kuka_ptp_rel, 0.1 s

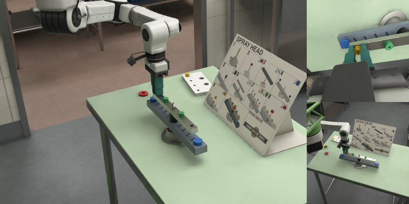R joints -47 77 98 128 -75 -92 -81, 619 -89 130, -1 0 -100, -1 -100 0, 17. Torso joints 494. Base. Camera -1 -1540 935, 34 81 -47, 91 -41 -6

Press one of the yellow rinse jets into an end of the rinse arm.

GRIP(30.5)
